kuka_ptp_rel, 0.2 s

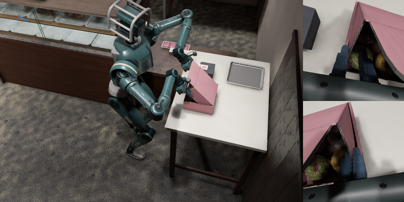R joints 77 35 -86 128 -140 94 91, 450 -89 952, 64 1 -77, -2 -100 -3, 2. L joints 105 37 -111 132 -129 78 105, 442 109 966, 64 -1 -77, 2 -100 3, 20. Torso joints 378. Base. Camera 590 -1287 2300, -21 61 -76, 96 29 -4

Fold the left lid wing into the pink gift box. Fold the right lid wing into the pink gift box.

R: PTP_REL {A1 -0.02, A2 -0.04, A3 0.03, A4 0.00, A5 -0.01, A6 0.06, A7 -0.01}
R: GRIP(4.1)
L: PTP_REL {A1 2.76, A2 2.17, A3 3.33, A4 4.11, A5 5.10, A6 1.85, A7 0.07}
